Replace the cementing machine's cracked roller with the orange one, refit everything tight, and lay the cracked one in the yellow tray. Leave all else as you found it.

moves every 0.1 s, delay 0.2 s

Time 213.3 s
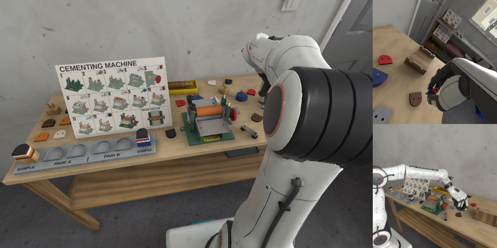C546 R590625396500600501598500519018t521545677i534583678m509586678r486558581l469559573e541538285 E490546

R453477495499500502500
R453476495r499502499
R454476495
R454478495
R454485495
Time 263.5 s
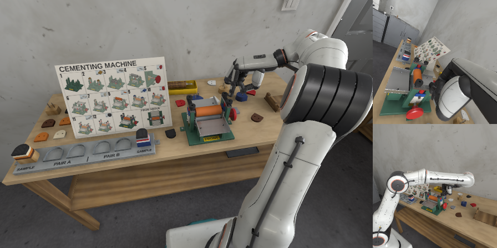C546 R551611396465594499409466526000t530563614i524568677m509562605r486557594l469555585e557547302 E490546

R472499485
R478514488i500499500
R492519495500500500500i500498500
R500515499i500499500
hold
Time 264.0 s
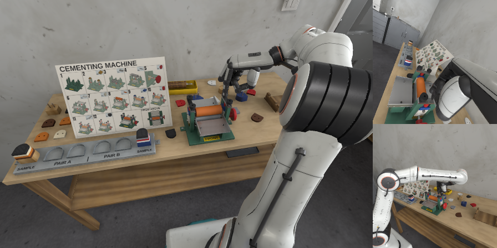C546 R543608391466594498409467526000t530563614i524569677m509562605r486557594l469555585e553543296 E490546

hold
hold
R510498499
R519497499
R523498494
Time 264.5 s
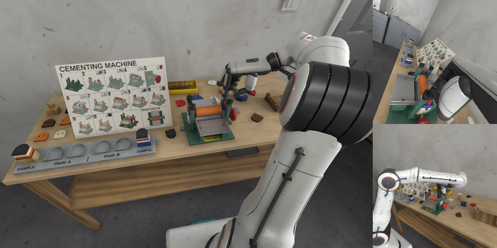C546 R543612391465594498409467526000t530563614i524568677m509562605r486557594l469555585e553543297 E490546

R521499488
R513500481
R502499475i501496499
R489500476
R481499485
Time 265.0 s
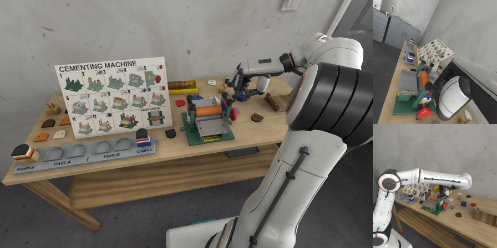C546 R553612387465594499409467526000t530563614i524568677m509562605r486557594l469555585e555544296 E490546

R478500497i500501500
R479499508i499502501
R487499517
R496499522
R510500521i500501500
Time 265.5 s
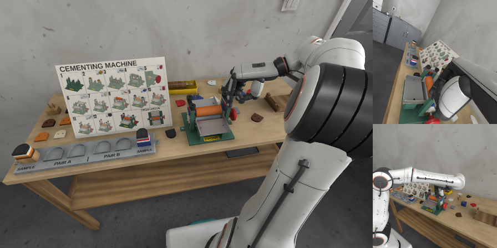C546 R545612382466594498409467526000t530563614i525563675m509562605r486557594l469555585e551541291 E490546

R518500515
R523500503i499500500
R522499491i501495499
R514499481i501492498
R504500474i502487496
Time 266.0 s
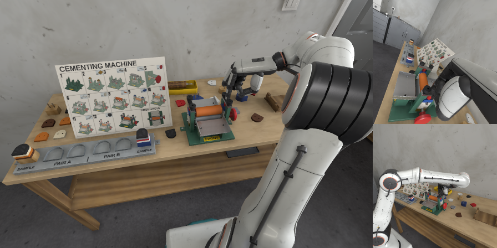C546 R550612390465594498409467526000t530563614i523577679m509562605r486557594l469555585e556544297 E490546

R490500473
R481499482
R478500497i500502501
R479500508
R487499517i499503501
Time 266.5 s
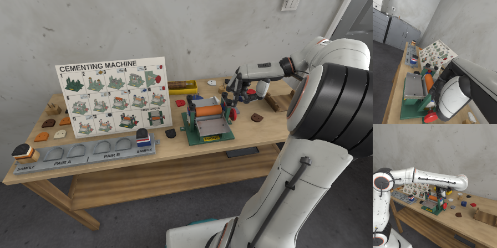C546 R549612381465594499409467526000t530562614i525564676m509562605r486557594l469555585e552541291 E490546

R496499522i499504501
R510500522i499503501
R520500515i500502501
R525500502
R523499490i500497499
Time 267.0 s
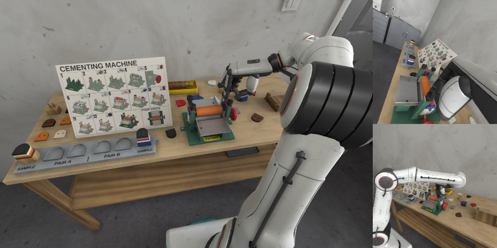C546 R544612389466594497409467526000t530563614i524569677m509562605r486557594l469555585e553543296 E490546

R515499481i501494498
R504499474i501493498
R490500474i500498499
R482500484i500501500
R479500497i500502501
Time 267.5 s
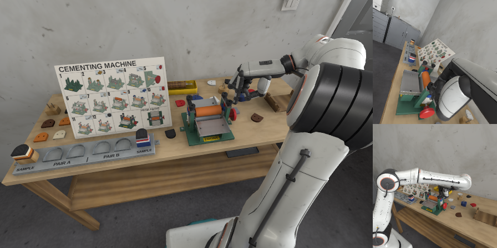C546 R552612384465594499409467526000t530563614i525566676m509562605r486557594l469555585e554543294 E490546

R480499508
R487498517i499503501
R497499522i499505502
R510499521
R519500514i500501500
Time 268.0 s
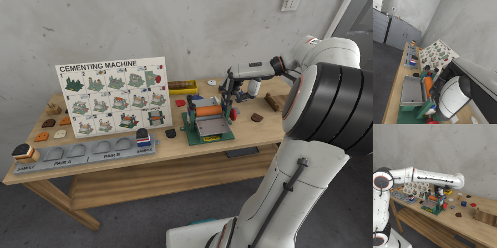C546 R543612384466594497409467526000t530563614i525567677m509562605r486557594l469555585e551541292 E490546

R523500502i500497499
R522500491i500498499
R515499481i502489497
R504499474
R489499473i502488496
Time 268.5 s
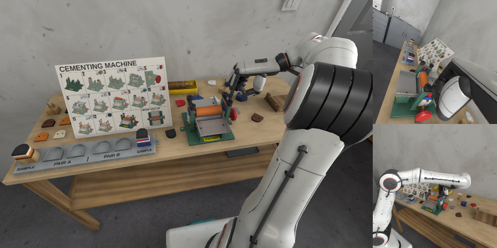C546 R551612389465594498409467526000t530563614i523577679m509562605r486557594l469555585e556544297 E490546

R481499482i500499500
R478500496i499503501
R480500508i499505502
R487499522
R494499530i500503501
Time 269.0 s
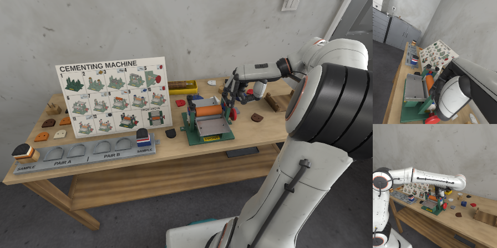C546 R546612381466594499409467526000t530563614i525564676m509562605r486557594l469555585e551541290 E490546

R500499523i500499500
R501499508
hold
hold
hold
